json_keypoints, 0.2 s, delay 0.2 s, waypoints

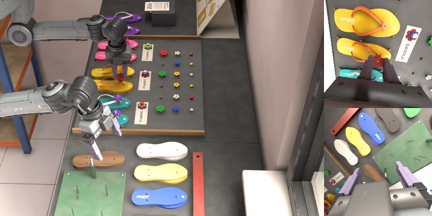R 545 -89 1005, 24 8 -97, 1 -100 -8, 94. L 303 329 881, 0 0 -100, 88 47 0, 29. Base. Camera 1195 -847 2080, -37 62 -69, 87 50 -1
{"right": {"points": [516.4, -97.9, 1121.2, 544.2, -31.8, 1009.3, 545.1, -145.5, 1000.5]}, "left": {"points": [302.8, 329.2, 1001.4, 324.5, 340.7, 881.5, 281.5, 317.8, 881.4]}, "base": [0.0, 0.0, 0.000]}

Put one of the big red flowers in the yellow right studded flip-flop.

{"right": {"points": [516.1, -98.0, 1121.9, 543.8, -31.9, 1010.0, 544.8, -145.5, 1001.2]}, "left": {"points": [302.7, 329.1, 984.9, 322.7, 339.5, 864.9, 283.0, 318.8, 864.9]}, "base": [-0.4, -0.1, 0.000]}
